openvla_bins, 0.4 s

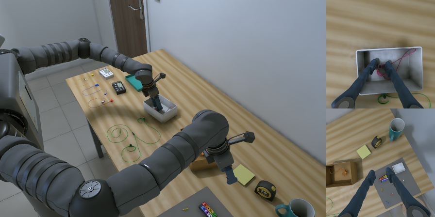R 212 212 827, 37 66 66, 23 62 -75, 34. L -29 -13 1401, 26 65 72, 50 55 -67, 26. Camera 917, -4 -77 -64

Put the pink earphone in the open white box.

128 128 128 128 128 128 70 125 121 120 128 128 128 54
